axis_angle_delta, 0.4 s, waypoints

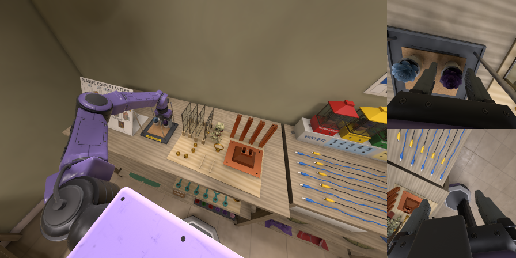R 461 -480 400, 0 0 -100, -71 -71 0, 94. L 562 456 50, 0 0 -100, 10 -100 0, 57. Base. Head 26 50. Camera 120 34 693, 58 28 -77, 44 -90 0

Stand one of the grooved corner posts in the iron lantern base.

right position: 0.0 0.0 0.0
left position: 0.0 0.0 2.2
